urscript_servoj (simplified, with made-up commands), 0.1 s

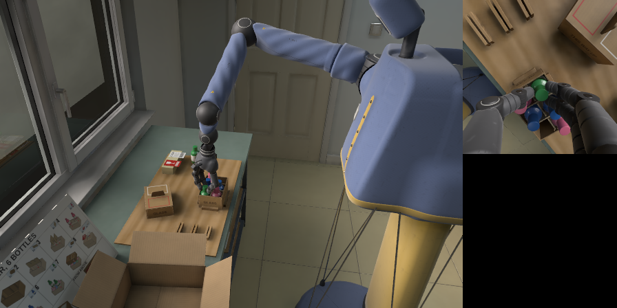R joints 102 21 -125 107 -60 -2 -152, 716 -75 111, 8 -5 -100, 82 -57 9, 19, tips 0 -22 176, 15 19 178, -15 20 179. Torso joints 738. Base. Camera 396 1185 1060, 14 -84 -52, -99 -17 1
servoj([1.7889, 0.3615, -2.1862, 1.8702, -1.0461, -0.0411, -2.6488])
rq_move(223)
set_thumb([0.000, -0.022, 0.176])
set_index([0.015, 0.019, 0.178])
set_middle([-0.015, 0.020, 0.179])
set_torso([0.738])
set_base([0.000, 0.000, 0.0000])

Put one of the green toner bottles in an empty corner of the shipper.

rq_move(219)
set_thumb([0.000, -0.023, 0.175])
set_index([0.015, 0.020, 0.178])
set_middle([-0.015, 0.021, 0.179])
